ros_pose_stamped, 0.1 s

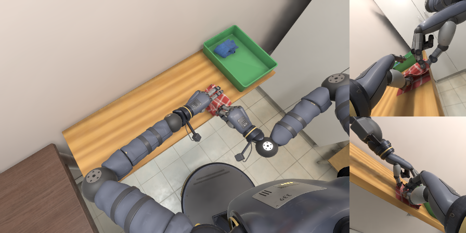R 427 -25 44, 65 22 -73, 69 24 68, 0, tips 16 43 123, 22 54 125, 4 52 124, -10 43 56, -22 42 51. L 492 -8 36, 24 -58 -77, -30 71 -63, 65, tips 15 -36 124, 22 -116 120, 4 -118 123, -10 -40 66, -21 -39 59. Base. Camera 228 238 751, 33 -10 -94, -32 -95 -1
right_pose: {position: {x: 0.4265, y: -0.0253, z: 0.0443}, orientation: {x: 0.542, y: 0.757, z: 0.296, w: 0.214}}
right_gripper: {position: 0.0000}
right_thumb: {thumb_x: 0.0155, thumb_y: 0.0429, thumb_z: 0.1226}
right_index: {index_x: 0.0225, index_y: 0.0540, index_z: 0.1248}
right_middle: {middle_x: 0.0043, middle_y: 0.0519, middle_z: 0.1239}
right_ring: {ring_x: -0.0101, ring_y: 0.0428, ring_z: 0.0560}
right_little: {little_x: -0.0217, little_y: 0.0416, little_z: 0.0511}
left_pose: {position: {x: 0.4924, y: -0.0075, z: 0.0360}, orientation: {x: -0.187, y: 0.923, z: -0.329, w: 0.066}}
left_gripper: {position: 0.0653}
left_thumb: {thumb_x: 0.0150, thumb_y: -0.0365, thumb_z: 0.1244}
left_index: {index_x: 0.0225, index_y: -0.1159, index_z: 0.1198}
left_middle: {middle_x: 0.0040, middle_y: -0.1176, middle_z: 0.1234}
left_ring: {ring_x: -0.0096, ring_y: -0.0397, ring_z: 0.0662}
left_little: {little_x: -0.0214, little_y: -0.0385, little_z: 0.0591}
base: {forward: 0.0000, left: 0.0000, turn_left: 0.000}

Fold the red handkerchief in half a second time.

right_pose: {position: {x: 0.4264, y: -0.0252, z: 0.0444}, orientation: {x: 0.542, y: 0.757, z: 0.296, w: 0.215}}
right_thumb: {thumb_x: 0.0188, thumb_y: 0.0643, thumb_z: 0.1125}
right_index: {index_x: 0.0206, index_y: 0.0421, index_z: 0.1198}
right_middle: {middle_x: 0.0049, middle_y: 0.0417, middle_z: 0.1184}
right_ring: {ring_x: -0.0103, ring_y: 0.0430, ring_z: 0.0559}
right_little: {little_x: -0.0211, little_y: 0.0414, little_z: 0.0516}
left_pose: {position: {x: 0.4921, y: -0.0076, z: 0.0360}, orientation: {x: -0.187, y: 0.923, z: -0.329, w: 0.065}}
left_gripper: {position: 0.0537}
left_thumb: {thumb_x: 0.0149, thumb_y: -0.0359, thumb_z: 0.1244}
left_index: {index_x: 0.0224, index_y: -0.1033, index_z: 0.1251}
left_middle: {middle_x: 0.0030, middle_y: -0.1050, middle_z: 0.1266}
left_ring: {ring_x: -0.0096, ring_y: -0.0397, ring_z: 0.0664}
left_little: {little_x: -0.0210, little_y: -0.0387, little_z: 0.0586}
